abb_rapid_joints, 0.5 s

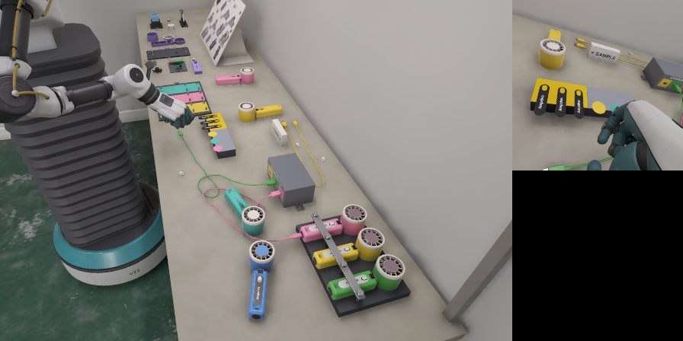R joints -42 45 128 -3 -55 85, 292 -364 69, 16 19 -97, 77 -64 0, 11, tips 17 29 107, 18 65 108, 6 43 74, -10 41 65, -21 39 58. Torso joints 411. Base. Camera -9 -1334 729, 40 64 -66, 85 -52 1
MoveAbsJ [-41.8,44.5,127.8,-3.0,-54.8,85.2], vmax, fine, tool0;
g_MoveTo 10.9;
Set_thumb [17.5,28.6,106.6];
Set_index [17.7,65.5,108.0];
Set_middle [6.1,43.4,73.9];
Set_ring [-10.0,40.8,65.2];
Set_little [-21.5,39.5,58.4];
Set_torso [410.7];
Set_base [0.0,0.0,0.0];

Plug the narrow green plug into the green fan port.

MoveAbsJ [-41.9,44.8,127.5,-2.9,-54.5,85.4], vmax, fine, tool0;
g_MoveTo 11.0;
Set_thumb [17.1,27.9,106.3];
Set_index [17.8,65.4,108.0];
Set_middle [6.0,43.5,73.7];
Set_ring [-10.0,40.8,65.5];
Set_little [-21.2,39.6,58.4];
Set_base [0.0,0.2,0.0];
